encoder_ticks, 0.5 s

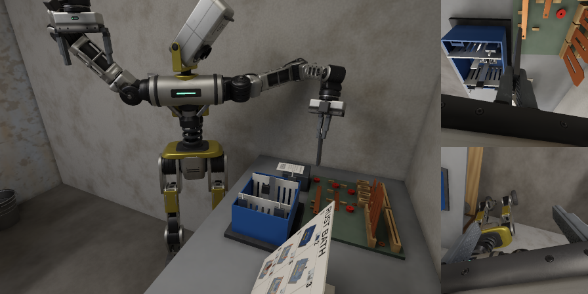R joints -10 138 49 92 -37 112 -141, 313 -255 564, 0 0 -100, 0 -100 0, 110. L joints 64 115 -60 112 -68 78 -41, 295 481 298, 25 -17 -95, 65 76 3, 7. Torso joints 472. Base. Camera 1070 90 601, -92 4 -39, 5 100 -2
1940,3619,2608,3091,1630,3318,443,110,2776,3356,1371,3326,1278,2931,1579,7,472,0,0,2048

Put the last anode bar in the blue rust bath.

1940,3618,2607,3092,1630,3317,443,110,2792,3297,1412,3459,1317,2999,1357,0,472,0,0,2048
